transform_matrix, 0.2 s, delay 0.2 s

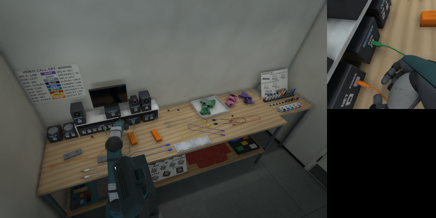R -48 -659 89, 47 -63 -62, -81 -3 -59, 14, tips 17 26 107, 17 67 108, 7 44 74. Base. Camera -16 498 1282, -27 -71 -66, -94 33 3
matrix: -0.349 -0.809 0.472 -0.048 -0.776 -0.032 -0.630 -0.659 0.525 -0.586 -0.617 0.089; gripper: 0.014; thumb: 0.017 0.026 0.107; index: 0.017 0.067 0.108; middle: 0.007 0.044 0.074
base: 0.000 0.000 0.000

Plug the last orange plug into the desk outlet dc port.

matrix: -0.352 -0.809 0.471 -0.048 -0.778 -0.027 -0.628 -0.652 0.520 -0.588 -0.620 0.095; gripper: 0.015; thumb: 0.017 0.025 0.106
